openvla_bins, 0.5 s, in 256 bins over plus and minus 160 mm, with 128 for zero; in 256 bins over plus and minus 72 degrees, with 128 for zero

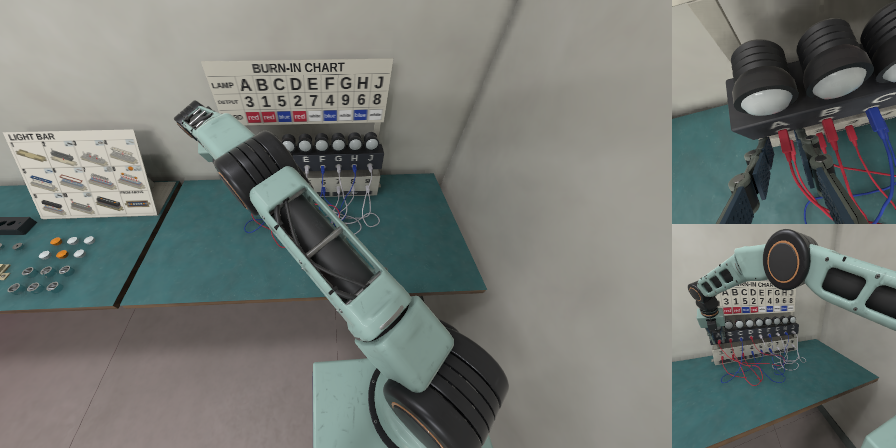R -327 -188 857, -2 18 98, 100 -5 3, 30. Camera 708, 0 -64 -77

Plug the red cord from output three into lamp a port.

137 128 102 128 128 128 55
